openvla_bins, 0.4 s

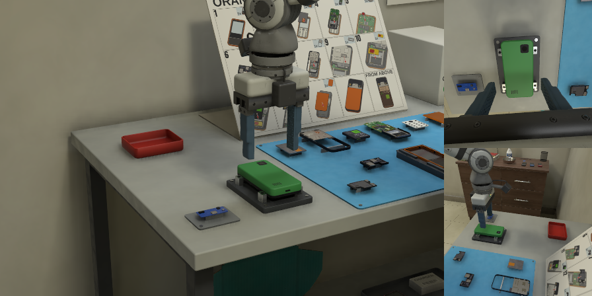R 78 -3 1178, 1 94 34, 87 -17 45, 72. Camera 490, -1 -94 -34

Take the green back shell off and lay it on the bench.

128 133 130 128 132 129 167
